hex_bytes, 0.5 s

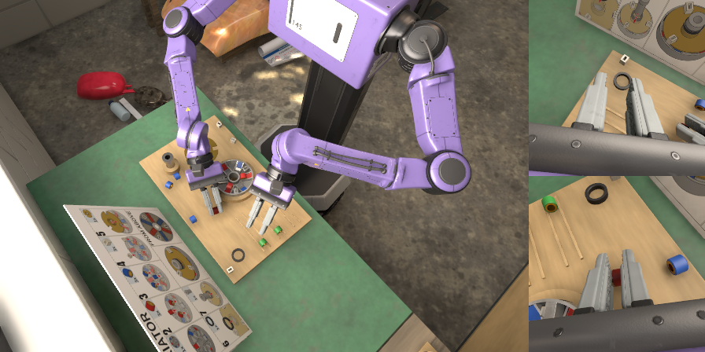R -92 891 346, 27 63 -73, -94 0 -35, 15. L 20 804 272, -36 64 -67, -88 0 47, 25. Base. Camera 1714, 4 89 45, 100 -5 0

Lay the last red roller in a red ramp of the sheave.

91372A5B58C378A743DDC800800800800800800BCD800800800
